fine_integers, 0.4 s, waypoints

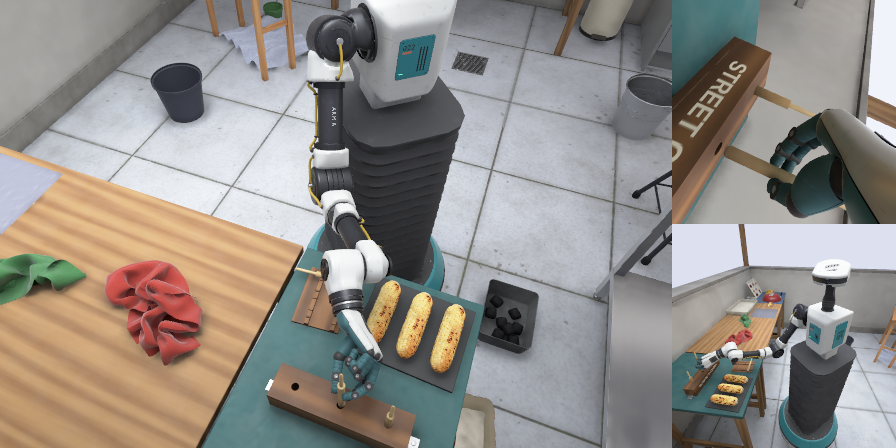R 683 -378 131, 64 -70 -33, 74 67 -1, 9, tips 16 33 124, 23 58 125, 7 57 126, -10 42 56, -22 41 51. Base. Camera 949 -483 989, -58 20 -79, 32 95 0
68286,-37768,13137,7816,17788,-5657,877,1551,3337,12393,2342,5772,12507,681,5656,12564,-980,4198,5595,-2189,4132,5140,0,0,0

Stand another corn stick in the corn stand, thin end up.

68327,-37806,12003,7704,17790,-5818,0,1630,4369,12048,2243,5202,12321,625,5063,12318,-988,4214,5561,-2119,4054,5211,1,2,1
